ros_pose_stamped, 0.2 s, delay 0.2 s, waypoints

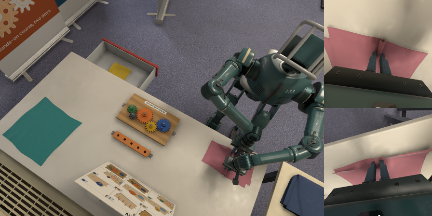R 458 -6 816, 27 -1 -96, 1 100 -1, 12. L 555 -4 815, -2 -4 -100, 0 -100 4, 11. Base. Camera 934 -277 1955, -40 -17 -90, -51 86 6
right_pose: {position: {x: 0.4579, y: -0.0057, z: 0.8161}, orientation: {x: 0.004, y: 0.990, z: -0.007, w: 0.138}}
right_gripper: {position: 0.0123}
left_pose: {position: {x: 0.5548, y: -0.0039, z: 0.8148}, orientation: {x: 1.000, y: 0.002, z: -0.008, w: 0.019}}
left_gripper: {position: 0.0112}
base: {forward: 0.0000, left: 0.0000, turn_left: 0.000}

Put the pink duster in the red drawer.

right_pose: {position: {x: 0.4592, y: -0.0119, z: 0.8141}, orientation: {x: 0.004, y: 0.991, z: -0.008, w: 0.136}}
right_gripper: {position: 0.0049}
left_pose: {position: {x: 0.5544, y: -0.0111, z: 0.8108}, orientation: {x: 1.000, y: 0.002, z: -0.011, w: 0.019}}
left_gripper: {position: 0.0060}
base: {forward: -0.0003, left: 0.0000, turn_left: 0.000}
